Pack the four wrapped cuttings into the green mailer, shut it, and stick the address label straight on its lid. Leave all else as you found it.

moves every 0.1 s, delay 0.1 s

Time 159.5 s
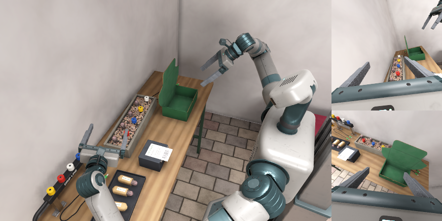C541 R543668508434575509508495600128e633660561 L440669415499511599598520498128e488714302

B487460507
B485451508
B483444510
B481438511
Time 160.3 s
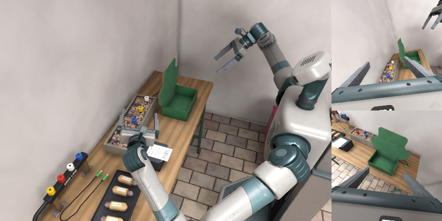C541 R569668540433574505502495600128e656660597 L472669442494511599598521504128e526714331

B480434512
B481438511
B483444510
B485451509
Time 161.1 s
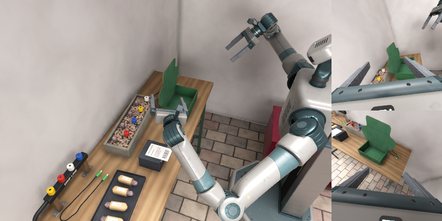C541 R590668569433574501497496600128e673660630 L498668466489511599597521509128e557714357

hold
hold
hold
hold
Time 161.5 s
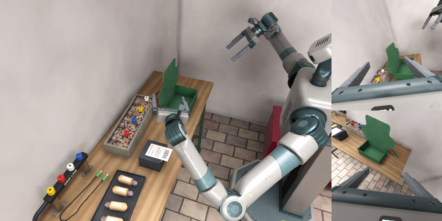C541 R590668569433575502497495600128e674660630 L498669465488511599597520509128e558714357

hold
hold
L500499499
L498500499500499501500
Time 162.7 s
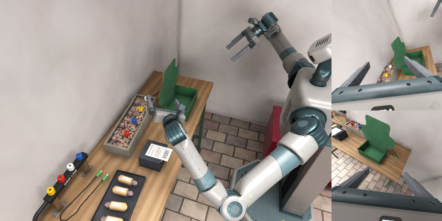C541 R590668569433574501497495600128e674660630 L489671464474514596591537519128e558713356

L471501490493488517500e500492494
L468500489492487519500e500491493
L467498487491487522500e500491493
L466496484491487523500e500492494
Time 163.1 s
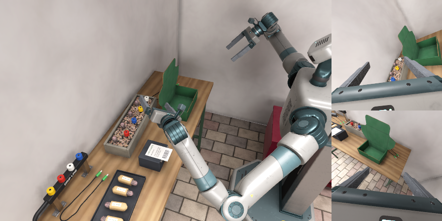C541 R590668569433574501497495600128e674660630 L479671460458516589578556526128e558710354

L465493482490486525500e501493494
L465490479489486527500e501491493
L466487478487486529500e501491493
L468483477486486531500e501490493
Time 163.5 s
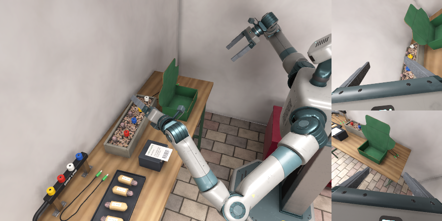C541 R590668569433574501497495600128e674660630 L467669453441513580554580527128e559707352

L471480476485486532500e501489492
L474476475483486534500e502491492
L478473475482486535500e502491492
L482470476480487536500e502490492
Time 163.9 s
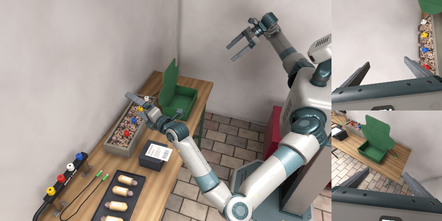C541 R590668569433574501497495600128e674660630 L458662445426503567516598514128e560704349

L487467479479488538500e502490492
L493465481477489539500e503489491
L498465484476489540500e503489491
L504465488475490540500e504489490
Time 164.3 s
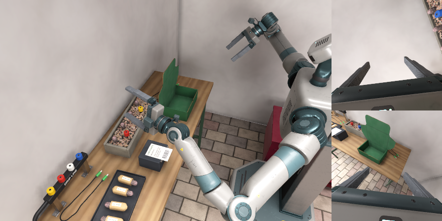C541 R590668569433574501497495600128e674660630 L454651438420487558474595486128e561700345

L509468492473490541500e504489490
L515470497471491541500
L519474501470492541500
L523479505468493541500e505489490
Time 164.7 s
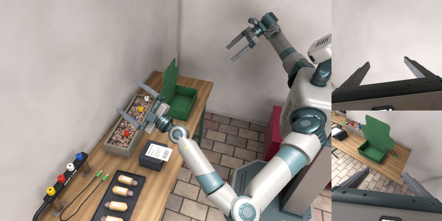C541 R590668569433574501497495600128e674660630 L458641437424470557439564453128e563696342

L526486509467494541500e506488489
L528493512466495540500e506487489
L529501515465496540500e506489490
L529510516464496539500
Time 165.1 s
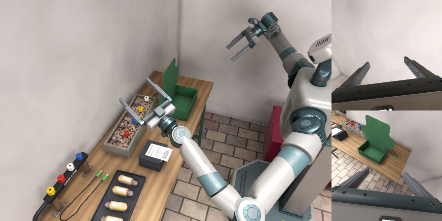C541 R590668569433574501497495600128e674660630 L466638441435464567426509433128e565692338

L528518516463496538500
L527526515462497537500
L524533513461498536500
L521540510461499535500e507491491
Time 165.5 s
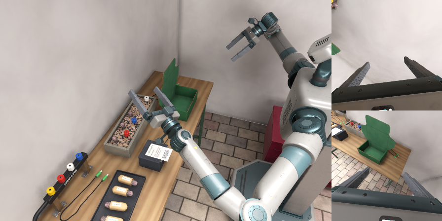C541 R590668569433574501497495600128e674660630 L475646446446472579438450440128e568688334

L517546506460499534500e508491490
L513552502460499532500e508494491
L509555496460499531500
L505557491460499529500
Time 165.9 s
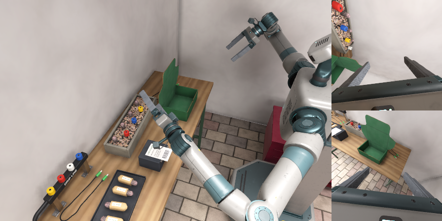C541 R590668569433574501497495600128e674660630 L479662448451494587465410473128e571686331

L501557484461499527500
L498557479461500525500
L495556473462500524500
L492554468462500522500
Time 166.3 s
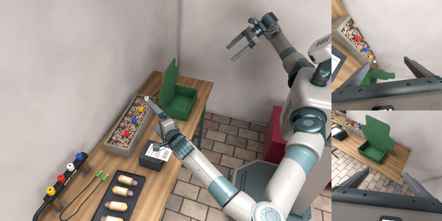C541 R590668569433574502497495600128e674660630 L479681442449519584492402518128e575682327

L490551464463499521500
L488547460464499519500
L487543458465499518500
L487538455467499516500
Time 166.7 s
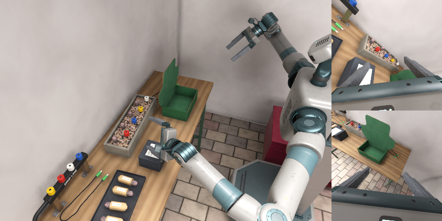C541 R590668569433574502497495600128e674660630 L476698429442541570512419557128e578680325

L487533454468499515500
L487528454470499513500
L487524454472499512500
L488519455473498511500
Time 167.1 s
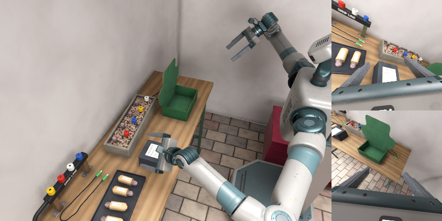C541 R590668569433574501497495600128e674660630 L472709414434554553522446582128e581679323

L489516456475498510500
L491513460477498509500
L491510462479498508500
L493507465481498507500
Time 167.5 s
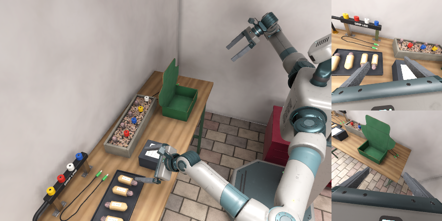C541 R590668569433574502497495600128e674660630 L469714400428559536524473593128e583678321

L494505469484498506500
L495503473486499505500
L496502477488499505500
L496501481490499504500
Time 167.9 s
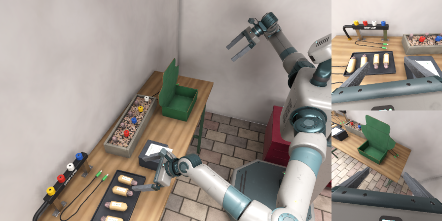C541 R590668569433574502497495600128e674660630 L467716390424560524524492597128e584678320

L498500485492499503500
L499499490495499502500
L500499493
hold
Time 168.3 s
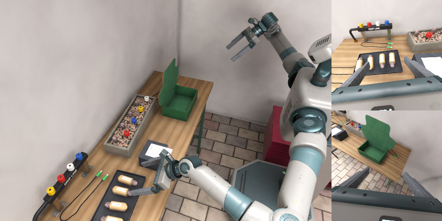C541 R590668569433574502497495600128e674660630 L466716386422560519523499597128e585678320

L501499499499500500500
hold
hold
hold
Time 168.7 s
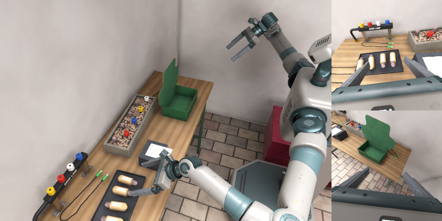C541 R590668569433574502497495600128e674660630 L466716386422560518523500597128e585678320

hold
hold
L501498500
L502497500
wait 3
L492504502500501500497
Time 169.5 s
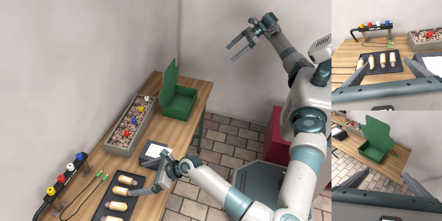C541 R590668569433574502497495600128e674660630 L467716386422560518523500597128e585678320

L483509505e487504509
L474515508501502500497e480507515
L470517510501503500500e477508518
L469519510500503500497e477510519
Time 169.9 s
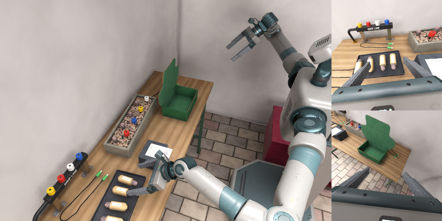C541 R590668569433575502497495600128e674660630 L459720387423560520525500597122e580679323

L470519510500503501500
L475521509500502501497
L479522507
L484524505500500500497
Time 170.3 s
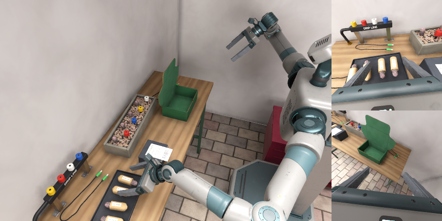C541 R590668569433574502497495600128e674660630 L450727390423560522528500596116e573683329

L488524505500500500500
L490524504500500500497
L492521503
L495514502500500501497
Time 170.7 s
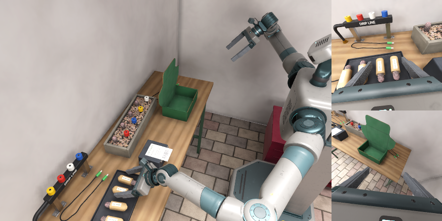C541 R590668569433574502497495600128e674660630 L446735391423560523528499596110e570687332

L498507501
L500501501500500501497
hold
L501499500500500500497
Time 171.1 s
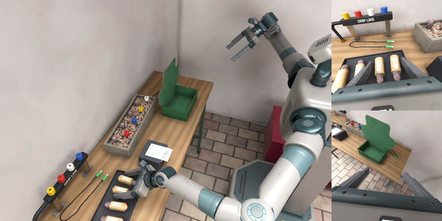C541 R590668569433574502497495600128e674660630 L445737391423560523528500596104e570688333

hold
L501499500500500500497
hold
L501498500500500500497
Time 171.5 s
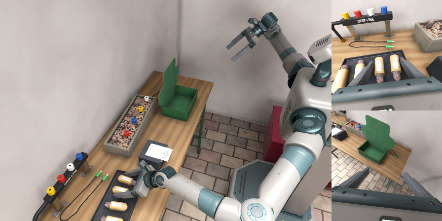C541 R590668569433574502497495600128e674660630 L445738392423560523528500596098e569688333

hold
L501498500500500500497
hold
L501499500500500500497
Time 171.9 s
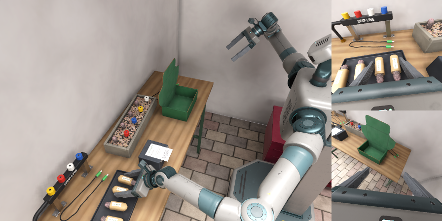C541 R590668569433574502497495600128e674660630 L445737392423560523528500596092e569688333

hold
L501499500500500500497
hold
L501498500500500500497
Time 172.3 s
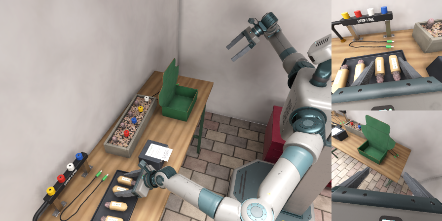C541 R590668569433574502497495600128e674660630 L445738391423560523528499596086e569688333

hold
L501498500500500500497
hold
L501499500500500500497
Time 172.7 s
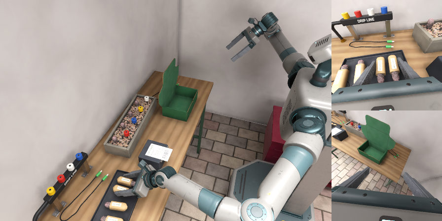C541 R590668569433574502497495600128e674660630 L445737391423560523528499596080e569687333

hold
L501499500500500500497
hold
L501499500500500500497
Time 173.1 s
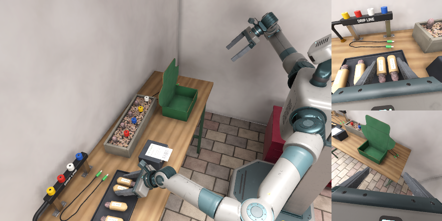C541 R590668569433574502497495600128e674660630 L445737391423560523528499596074e569687333

hold
L501499500500500500497
hold
L501498500500500500497
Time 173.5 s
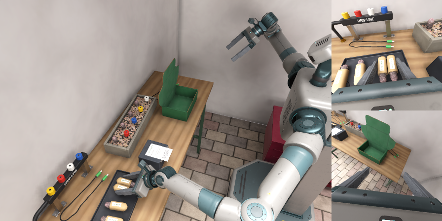C541 R590668569433574502497495600128e674660630 L445738391423560523528499596068e569688333

hold
L501498500500500501497
hold
hold
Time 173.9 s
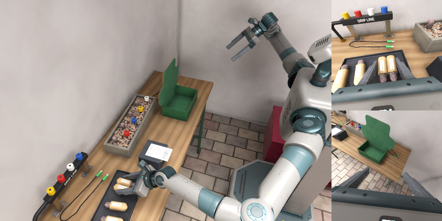C541 R590668569433574502497495600128e674660630 L445737391423560523528499596064e569688333

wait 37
L502492500
L504481499
L507464499
L511448500500500500500
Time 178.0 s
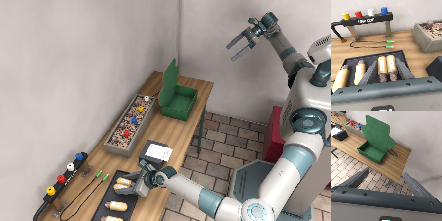C541 R590668569433575502497495600128e674660630 L445735391423560523528500596064e570686332

L517440506e503479494
L523441517
L530452532
L535467545499501499500
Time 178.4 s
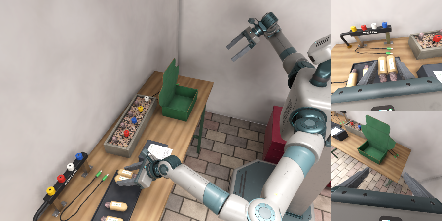C541 R590668569433574502497495600128e674660630 L451716394423560523528500596064e572680330

L538481554
L539490560
L540495562500501499500e481503520
L540497562e478501524
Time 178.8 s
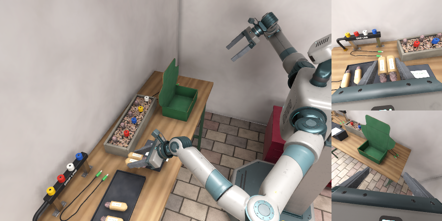C541 R590668569433575502497495600128e674660630 L462710412424561523528500596064e567680334

L540498562500501499500
L540499562500501499500
L540499562500502499500
L540499562
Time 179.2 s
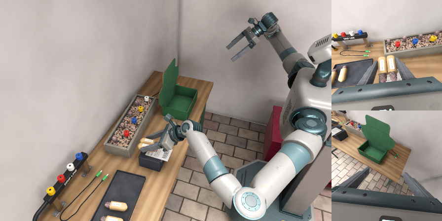C541 R590668569433575502497495600128e674660630 L474710434425562523529500596064e559681343

L540499562500501499500e470503547
L540499562500501499500
L539499562
L538499563499501499500
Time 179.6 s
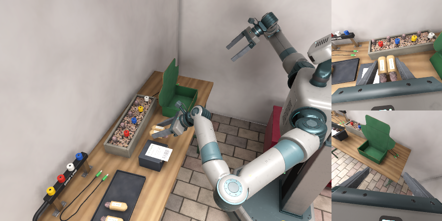C541 R590668569433574502497495600128e674660630 L486710455426562524531500595064e548683358

L536500564
L533500565499501499500e476502569
L531500566500501499500e480500570
L530500566500501499500
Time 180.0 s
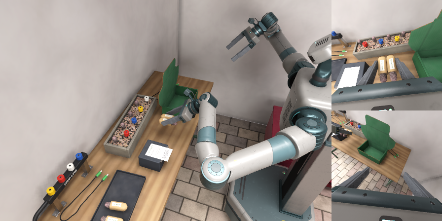C541 R590668569433575502497495600128e674660630 L496710477426563524531500595064e539684380

L529501567500501499500
L528501567
L527501567500501499500
L527501567e500488572
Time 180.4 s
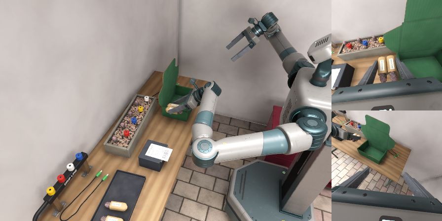C541 R590668569433575502497495600128e674660630 L504711500427564525532500595064e535684405

L527501567e503480569
L526500567500501500500e507479568
L526501567e511477567
L525500565500502499500e515482565
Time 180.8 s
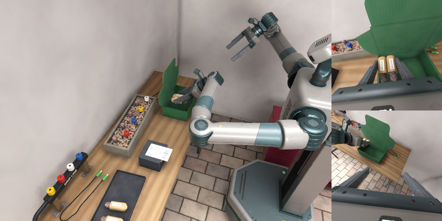C541 R591668569433574502497495600128e674660630 L512711523428565525533500594064e536678429

L523500558e516486557
L519500547
L513500531
L507499516
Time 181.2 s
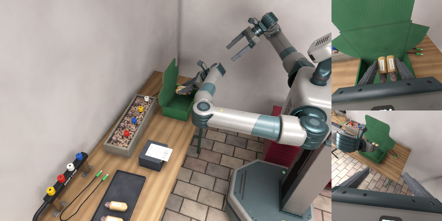C541 R591668569433574501497495600128e674660630 L518712542429566525534500594064e540674446

hold
hold
hold
hold
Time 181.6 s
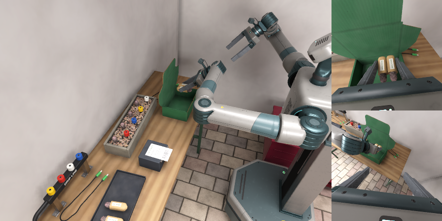C541 R591668569433574501497495600128e674660630 L519712545429565526534500594064e540674447

hold
hold
L501499498
L500499497
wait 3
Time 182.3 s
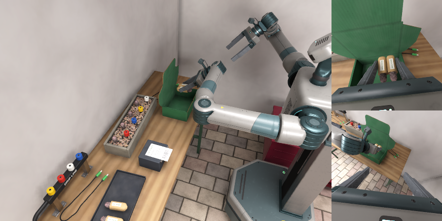C541 R591668569433574501497496600128e674660630 L519712545429565526534500594064e540674447

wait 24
L502510498
L502523499
L499539500
L494546502
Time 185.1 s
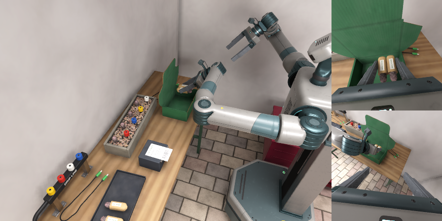C541 R591668569433574501497495600128e674660630 L519716545429565526534500594064e540678447

L493547502
L493542502
L494534501
L496526501500501500507
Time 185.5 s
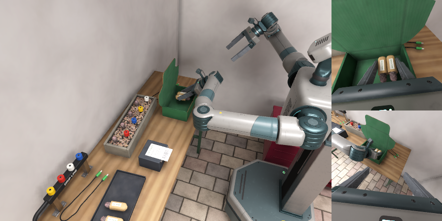C541 R590668569433574501497496600128e674660630 L517732546429566526534500594064e541687447

L497516500
L499505499
L502489498
L505474497e498483503
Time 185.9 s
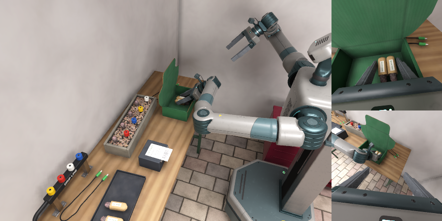C541 R590668569433574501497495600128e674660630 L516737546429566526535500594071e541690446

L509457496
L510445493500499500503
L508439485
L503442474500499500509
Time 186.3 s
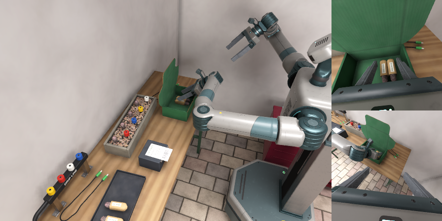C541 R591668569433574501497496600128e673660630 L518724545429565526535500594074e540680446

L495457458500499500500
L486473445500498500507
L479487435e484492441
L476495432500498501506
